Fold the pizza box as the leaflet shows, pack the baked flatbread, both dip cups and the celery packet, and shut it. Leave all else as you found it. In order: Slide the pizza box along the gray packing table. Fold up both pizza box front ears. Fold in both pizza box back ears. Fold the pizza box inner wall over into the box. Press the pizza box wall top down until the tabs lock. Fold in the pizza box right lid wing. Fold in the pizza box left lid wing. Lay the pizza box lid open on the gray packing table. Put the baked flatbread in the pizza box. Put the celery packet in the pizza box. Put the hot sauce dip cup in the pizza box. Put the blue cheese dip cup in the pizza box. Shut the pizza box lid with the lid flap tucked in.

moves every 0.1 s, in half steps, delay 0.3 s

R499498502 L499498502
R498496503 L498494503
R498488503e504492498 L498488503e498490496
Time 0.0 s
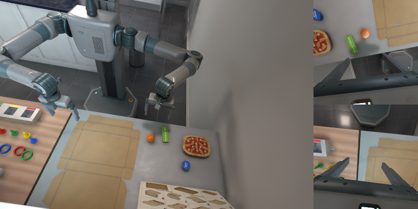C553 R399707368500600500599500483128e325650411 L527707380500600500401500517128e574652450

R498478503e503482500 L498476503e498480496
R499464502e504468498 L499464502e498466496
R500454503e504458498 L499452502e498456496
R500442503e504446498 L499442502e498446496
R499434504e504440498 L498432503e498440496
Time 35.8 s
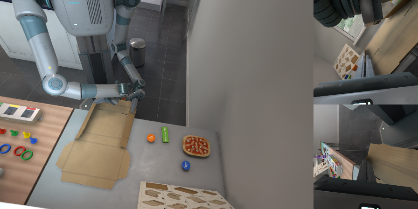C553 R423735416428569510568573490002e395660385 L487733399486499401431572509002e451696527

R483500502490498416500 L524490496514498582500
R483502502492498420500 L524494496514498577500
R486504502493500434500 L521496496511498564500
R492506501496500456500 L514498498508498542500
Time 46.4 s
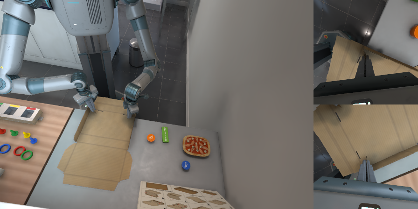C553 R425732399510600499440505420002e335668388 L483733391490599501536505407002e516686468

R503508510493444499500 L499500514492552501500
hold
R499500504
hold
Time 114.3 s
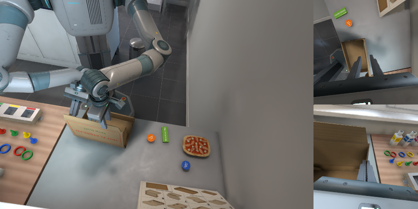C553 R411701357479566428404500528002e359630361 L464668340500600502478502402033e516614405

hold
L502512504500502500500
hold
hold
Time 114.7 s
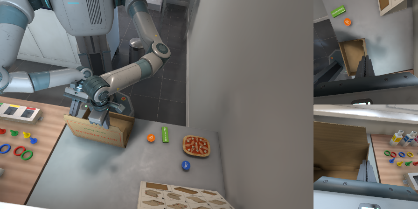C553 R411701357479566428404500528002e359630361 L464675340500600502479502402002e515617406

L500510503500502500500
R498500493506500499500e492482494 L501512493490502503500
R498498483512500497500e481462488 L500512480479502504500
R498498473519500495500e474440482 L499514466468502508500
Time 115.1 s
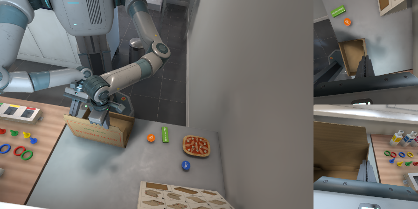C553 R411701357479566428404500528002e359630361 L464675340500600501479501402002e515618406

R499498466525500494500e461440485 L498516458461502508500
R498500460528500494500e453444489 L498520450456502511500
R500502454529500492500 L500522444450502512500
R500502452531500493500 L501526440446502514500e545552543
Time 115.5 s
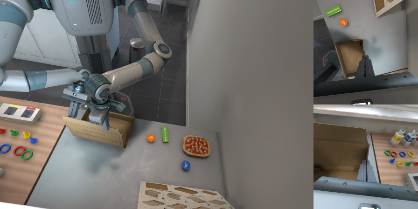C553 R411701354479570432404499528002e357626359 L463675337498600492479491403002e518619408

R499504449532500492500 L501528437442502513500
R499506449532500492500e445482505 L499532436439502513500
R498510448532500492500 L498536435439500513500
R498512448532500492500 L496540434438500515500
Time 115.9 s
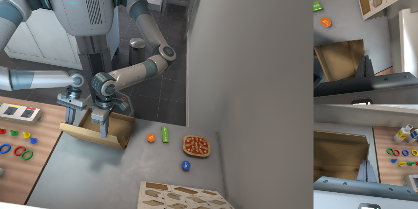C553 R410702347482582445404498528002e348617358 L462678328492593465480464409002e525626413

R496514446532502492500 L496544434436500513500
R497516449532502492500 L498546435436500513500
R498520450529500492500 L498548438439500513500
R499522456529500492500 L500548442442500513500
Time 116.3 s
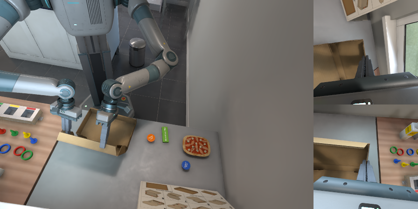C553 R410704338486592464404496527002e340613358 L462683317485575436484434427002e530639422

R498522460526500493500 L499548446442498513500
R499524466526500493500 L500544452446498511500
R498524470525500494500 L501544460450498512500
R498524476524500496500 L502540466457498510500
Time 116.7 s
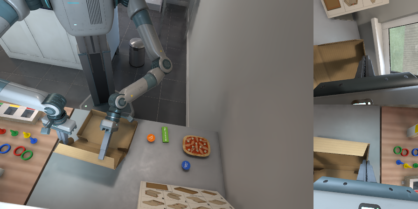C553 R410707330491598484404496527002e338613359 L461691306480547414490412454002e525658433

R498524483520500498500 L503538474464496507500
R497518490513500500500 L501530488475496506500
hold
hold
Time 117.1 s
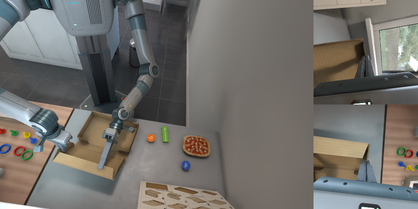C553 R410710323496600499404496527002e340615359 L461699298477520405496402481002e507676442

R498504506 L500498503
hold
hold
hold
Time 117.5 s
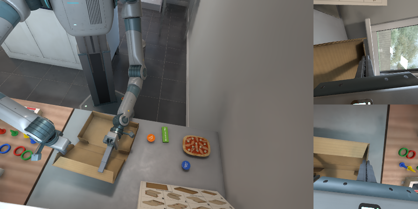C553 R410712321497600505404496526002e342617359 L461703296477509403498400491002e492682444

R498502506500498503500
hold
hold
R499502507
hold
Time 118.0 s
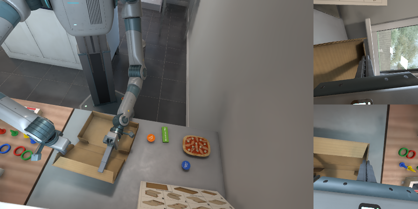C553 R410712321497600505404496526002e342617359 L460703296478509403498400491002e492682444

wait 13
L501490498512498497500
L501488498525498494500
L503486500537498491500e614420439
L504488498545500492500e606396423
L501490498551500489500
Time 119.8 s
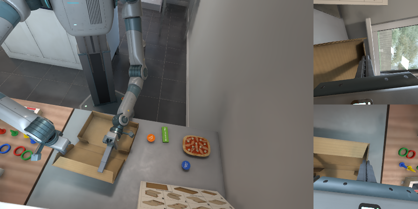C553 R410712321497600505404496527002e342617359 L460703296478513403497401488002e493682444

L501490498558500487500
L502492497564500487500
L505492497570500486500e490364396
L505492497570498486500e447390405
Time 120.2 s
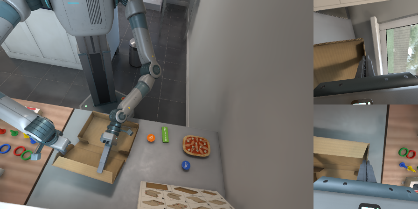C553 R410712321497600504404496527002e342617359 L460701295480539410491408462002e512666433

L502492497570498486500e413408414
R496500505499498504520 L500492500554498489528
L500494503533498493500
R498500503 L499494504
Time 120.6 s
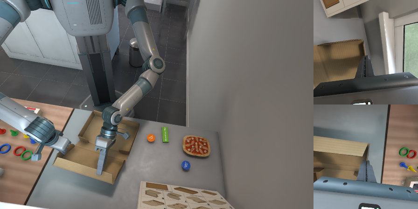C553 R410712321497600505404496526002e342617359 L460700294484571432484430431002e514644416

hold
L502494504500500500500
L500496503
R500490503 L499492507
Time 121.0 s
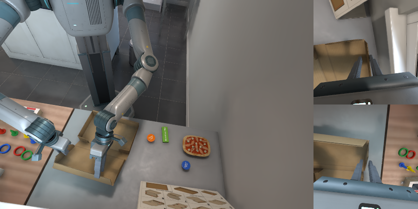C553 R410713321496600505403495526022e342617359 L460700294488584447482446418030e504635408

R499474502 L502480514
R502448501 L505462527
R506420499 L510442539
R507410501 L511436544
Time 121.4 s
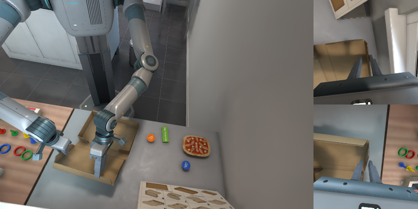C553 R410712322496600505403495525022e342617359 L460699294488584447482446418030e504634407

R506418499 L509442540
R503442500 L508458529
hold
hold
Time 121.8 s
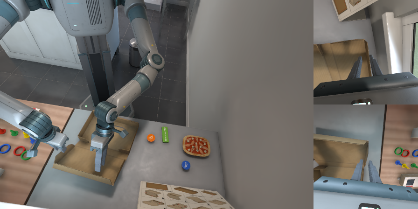C553 R410700321496600504403495526022e341612358 L461690300488584447482445418030e511633410

hold
hold
hold
hold
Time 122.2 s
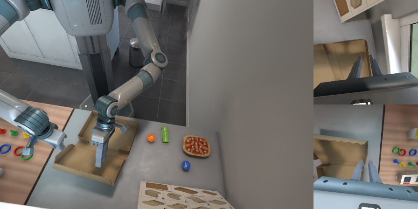C553 R411695321496600505403495526022e340609358 L462687302488584447482446418030e515632411

hold
hold
L500496503
Le498492496
Re510494497
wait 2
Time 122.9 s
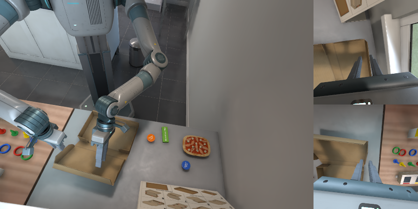C553 R411695321496600505403495526022e340609357 L462687302488584447482446418030e515632411

hold
R502492514 L516500505
R502486530 L535502510500502497500
R502476555498500499500 L570508517500506490500
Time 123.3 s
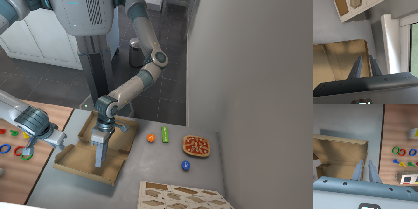C553 R411695321496600505403495526022e340607357 L462686302488584447482446418030e515631410

R506468581497500498500 L600512525500514480500
R508458603495498496500 L628514537499522466500e569486531
R507454617 L641514547499530453500e577478538
R508450626498498496500 L648510557498536440500e584470543
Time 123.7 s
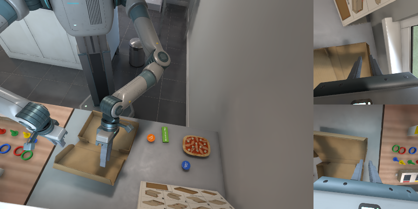C553 R411693326496600504403495526022e339607358 L469688303490584447479446418030e518631412

R505450626498498496500 L650508564499542430500e581470546
R506454619498498496500 L651504567498546425500e581466548
R506460606 L648502567499548420500
R504468582 L648500567500548419500
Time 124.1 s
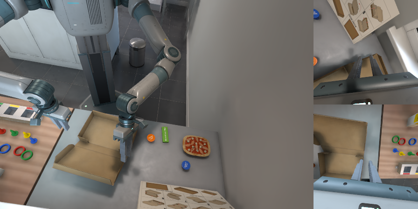C553 R412686344498600501403498525022e332603359 L492690310504585447451455425030e531628418

R504478556500500500500 L646498566500548419503
R501486531 L646500566499548420500e574474571
L642498565499548420500e572474574
R501496506 L638496567499548420500e568478579
